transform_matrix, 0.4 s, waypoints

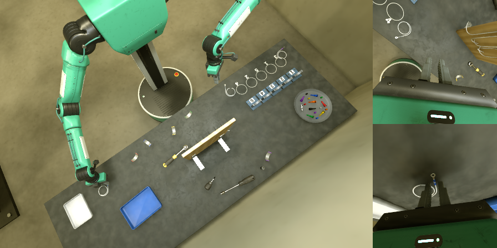R 570 -694 26, 34 -13 -93, 34 94 -1, 16. L 513 195 299, 34 -4 -94, 53 -81 23, 16. Base. Camera 818 -134 1183, -22 7 -97, 57 82 -8
right matrix: -0.878 0.335 0.341 0.570 0.310 0.942 -0.129 -0.694 -0.364 -0.008 -0.931 0.026; gripper: 0.016
left matrix: 0.774 0.533 0.343 0.513 0.580 -0.813 -0.044 0.195 0.255 0.233 -0.938 0.299; gripper: 0.016
base: 0.000 0.000 0.000

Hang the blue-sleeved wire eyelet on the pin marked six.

right matrix: -0.877 0.337 0.342 0.570 0.311 0.941 -0.129 -0.694 -0.366 -0.007 -0.931 0.012
left matrix: 0.774 0.533 0.343 0.512 0.580 -0.813 -0.045 0.196 0.255 0.234 -0.938 0.299
